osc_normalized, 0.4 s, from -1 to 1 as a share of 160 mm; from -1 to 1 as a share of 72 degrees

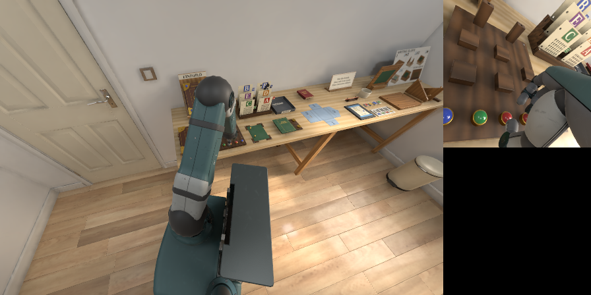R -20 -527 39, 0 0 -100, -18 -98 0, 16, tips 17 25 107, 17 69 108, 6 44 74. Base. Head -82 52. Camera -50 98 774, 9 -61 -79, -99 -14 0

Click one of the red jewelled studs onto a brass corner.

[-0.006, 0.006, -0.142, -0.002, 0.006, 0.007, 0.66, 0.000, 0.000, 0.000, 0.000, 0.000, 0.000, 0.000, 0.000, 0.000, 0.000, 0.000, 0.000, 0.000, 0.000]
